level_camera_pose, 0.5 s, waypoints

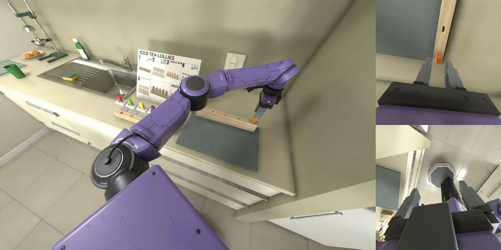R 361 242 -54, 0 100 0, 15 0 -99, 94. L 343 431 439, 0 100 0, 38 0 93, 32. Head 46 50. Camera 562, 0 77 64, 100 0 0
R590561236500600500515500401094 L586608360500600500538500593032 E500500

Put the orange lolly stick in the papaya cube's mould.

L586618360500600500537500593032
